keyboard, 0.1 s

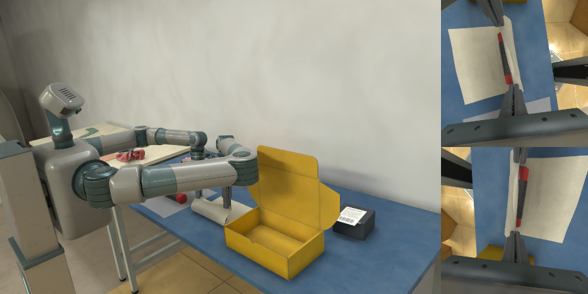R -45 671 1268, -8 96 -26, 74 23 63, 2. L -172 675 1395, -8 96 -26, -74 -23 -63, 2. Base. Camera 751, -3 31 95, 99 11 0

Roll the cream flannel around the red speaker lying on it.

R> d2 f2 w2 x1 L> d2 f1 w1 k1 x1
